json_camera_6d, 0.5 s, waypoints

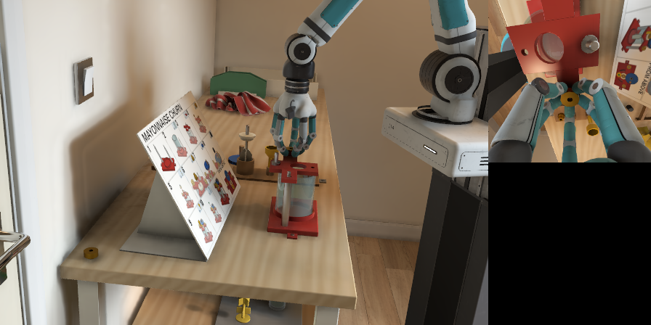R 120 -34 1388, -6 94 34, -40 -33 86, 24, tips 0 -20 147, 19 -6 146, 12 16 147, -12 16 147, -18 -6 147. Base. Camera 1433, 5 -94 -34
{"arm": {"position": [0.120, -0.034, 1.388], "rotation": [-0.914, 0.087, -0.395, -0.401, -0.329, 0.855], "gripper": 0.024, "thumb": [0.000, -0.020, 0.147], "index": [0.019, -0.006, 0.146], "middle": [0.012, 0.016, 0.147], "ring": [-0.012, 0.016, 0.147], "little": [-0.018, -0.006, 0.147]}, "base": [0.000, 0.000, 0.000]}

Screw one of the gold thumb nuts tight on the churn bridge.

{"arm": {"position": [0.119, -0.035, 1.387], "rotation": [-0.801, -0.239, 0.549, 0.596, -0.241, 0.766], "gripper": 0.009, "thumb": [0.000, -0.006, 0.139], "index": [0.001, -0.001, 0.136], "middle": [-0.001, 0.000, 0.135], "ring": [0.000, 0.003, 0.137], "little": [0.000, 0.000, 0.136]}, "base": [0.000, 0.000, 0.000]}
